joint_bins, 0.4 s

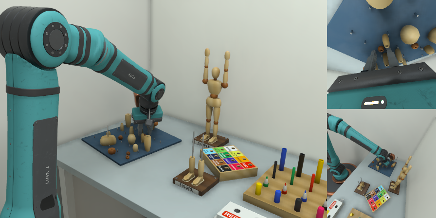R joints -14 3 117 22 46 -59, 663 215 34, 19 32 -93, -87 50 0, 30. Camera -200 -627 577, 71 61 -34, 66 -75 2

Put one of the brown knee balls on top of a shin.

128 129 129 129 126 127 69
